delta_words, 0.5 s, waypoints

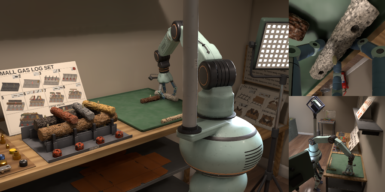R 156 612 1988, 17 98 6, 72 -17 68, 50, tips 0 -33 147, 28 17 147, -28 17 147. Base. Camera 636, 1 30 95, 100 -3 0

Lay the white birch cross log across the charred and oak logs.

R up 8 tipaway 0 close 22t500508497i491494496m509494496 B501500500
